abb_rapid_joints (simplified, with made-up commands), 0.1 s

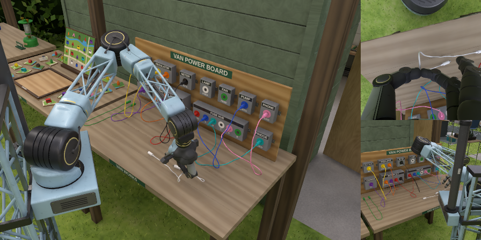R joints -57 68 -84 137 -93 -79 -2, 521 2 118, 11 18 -98, -24 96 15, 0, tips 0 -10 159, 30 94 177, 0 7 162, -30 94 176. Torso joints 535. Base. Camera 178 -888 985, 29 79 -54, 94 -34 1
MoveAbsJ [-57.2,68.3,-84.1,136.8,-92.5,-79.0,-2.0], v10, fine, tool0;
g_MoveTo 0.0;
Set_thumb [0.0,-10.4,158.8];
Set_index [30.3,94.5,176.5];
Set_middle [0.0,7.4,161.8];
Set_ring [-30.3,93.9,176.3];
Set_torso [535.5];
Set_base [0.0,0.0,0.0];

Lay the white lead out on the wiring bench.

MoveAbsJ [-50.0,71.4,-78.7,135.1,-87.7,-78.1,-7.7], v400, fine, tool0;
g_MoveTo 0.5;
Set_thumb [0.0,11.9,141.4];
Set_index [30.3,93.7,176.3];
Set_middle [0.0,-28.6,129.8];
Set_ring [-30.3,93.5,176.5];
Set_base [0.2,0.0,0.0];
